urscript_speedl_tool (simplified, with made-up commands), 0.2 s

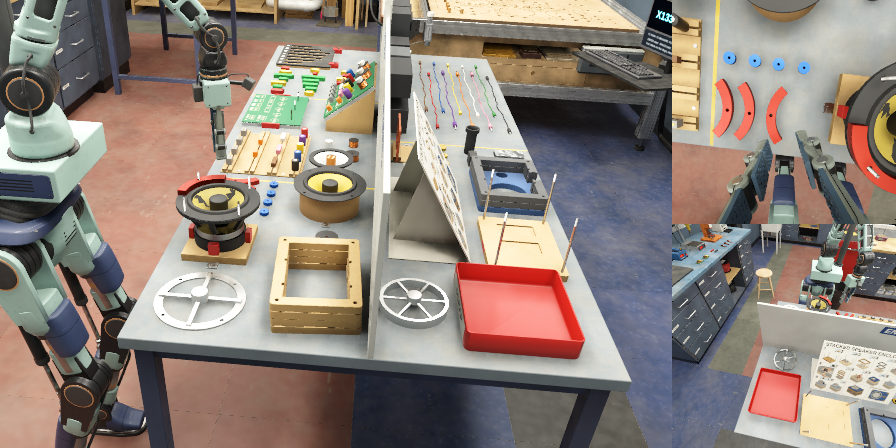R -261 660 1411, 2 100 1, 31 0 -95, 34. Base. Camera 831, 2 53 85, 100 -4 0

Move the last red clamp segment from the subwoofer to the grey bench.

speedl(in_tool([-0.126, 0.171, -0.098, 0.00, -0.02, -0.75]), a=5)
rq_move(192)
set_base([0.000, 0.000, 0.00])
